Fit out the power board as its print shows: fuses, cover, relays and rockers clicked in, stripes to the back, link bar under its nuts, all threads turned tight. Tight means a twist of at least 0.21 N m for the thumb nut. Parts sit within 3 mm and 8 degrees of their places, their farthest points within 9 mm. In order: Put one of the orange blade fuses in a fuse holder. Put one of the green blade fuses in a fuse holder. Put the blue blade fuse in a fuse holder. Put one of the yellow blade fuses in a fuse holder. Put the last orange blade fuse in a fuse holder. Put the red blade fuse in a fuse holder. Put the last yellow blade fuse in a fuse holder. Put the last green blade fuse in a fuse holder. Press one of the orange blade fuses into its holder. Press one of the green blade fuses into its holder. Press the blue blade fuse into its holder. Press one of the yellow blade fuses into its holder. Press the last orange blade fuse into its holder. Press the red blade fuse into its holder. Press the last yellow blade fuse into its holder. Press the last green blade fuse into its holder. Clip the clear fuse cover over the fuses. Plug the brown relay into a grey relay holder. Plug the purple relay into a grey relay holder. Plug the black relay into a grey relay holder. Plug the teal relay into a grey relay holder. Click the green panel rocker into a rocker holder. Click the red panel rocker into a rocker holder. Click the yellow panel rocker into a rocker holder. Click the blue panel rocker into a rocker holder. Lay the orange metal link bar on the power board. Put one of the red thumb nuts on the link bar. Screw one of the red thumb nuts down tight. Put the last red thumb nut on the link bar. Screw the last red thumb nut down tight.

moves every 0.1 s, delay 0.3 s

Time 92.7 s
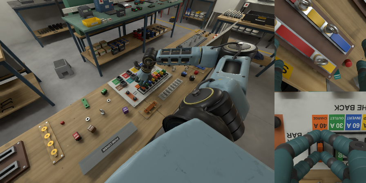C551 R508625369483597517571500570000t519495631i519507631m481506631r481494631e584553328 L380592211500600500504500600112t519566631i519434631m481434631r481566631e408558144 E455551

R500516502500500501500r500504498
Rm500495498
R500513502t500503498
R501504501m500496499
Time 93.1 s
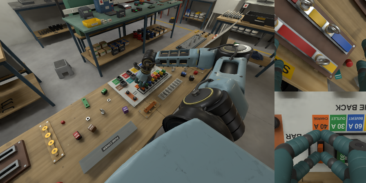C551 R507627370484597517571500570000t519495631i519507631m481506630r481495630e583555330 L380593212500600500504500600112t519566631i519434631m481434631r481566631e408558145 E455551

R502495501i500496498r500503500
R506489504
R510486507i500496498m500496499
R516489512
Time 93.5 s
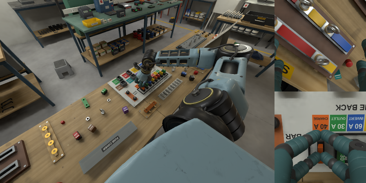C551 R508627370484597517571500570000t519495631i519507631m481506630r481494629e583555329 L380592212500600500504500600112t519566631i519434631m481434631r481566631e408558144 E455551

R519495515t500503499
R514504513i500496498
R507511507t500502499
R501516503
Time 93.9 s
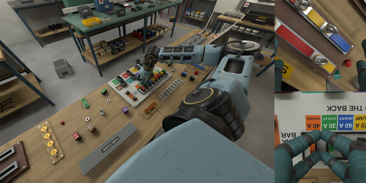C551 R512623373483597517571500570000t519495631i519507631m481507630r481494630e586551327 L380592211500600500504500600112t519566631i519434631m481434631r481566631e408558143 E455551

R499518501
R500518500r500503499
R501518500m500497499r500503499
R500515501
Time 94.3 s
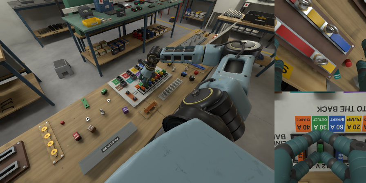C551 R513626376483597517571500570000t519494631i519507631m481506630r481494630e585552328 L380592212500600500504500600112t519566631i519434631m481434631r481566631e408558144 E455551

R500513501i500497498
R501504501
R502495501
R506489503
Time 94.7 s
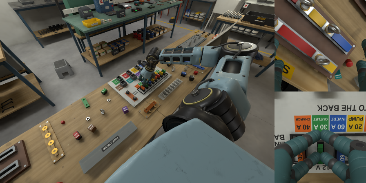C551 R513627376483597517571500570000t519494631i519507631m481506629r481494629e585553329 L380593212500600500504500600112t519566631i519434631m481434631r481566631e408558145 E455551

R510486506
R516489511
R519495515
R514504513
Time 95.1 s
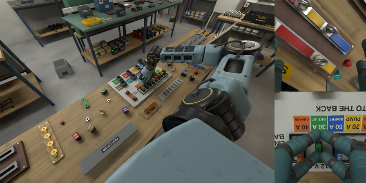C551 R515625375483597517571500570000t519495631i519508630m481507630r481493630e586551326 L380592211500600500504500600112t519566631i519434631m481434631r481566631e408558143 E455551

R507511508
R501516503
R499517501
R500518499
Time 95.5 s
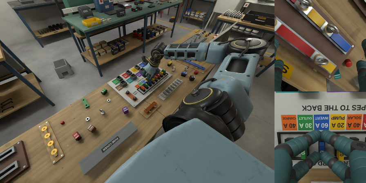C551 R520625381483597517571500570000t519495631i519508630m481507630r481493630e587549326 L380592211500600500504500600112t519566631i519434631m481434631r481566631e408558143 E455551

R500518500
R500515501
R500513502m500497500r500502500
R501505501r500502500
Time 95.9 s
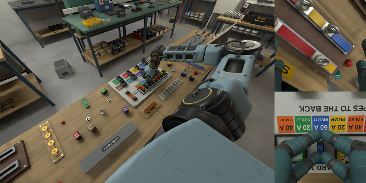C551 R520627382483597517571500570000t519495631i519508630m481506629r481494629e586551328 L380593212500600500504500600112t519566631i519434631m481434631r481566631e408558145 E455551

R503495500
R506489503
R510486506
R515488511
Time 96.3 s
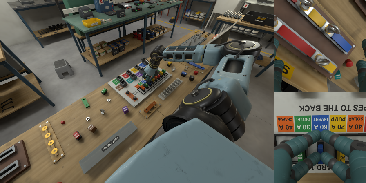C551 R520627381483597517571500570000t519495631i519508630m481506630r481493630e586551327 L380592212500600500504500600112t519566631i519434631m481434631r481566631e408558144 E455551

R519494515
R514504513
R507512507r500503499
R501516503
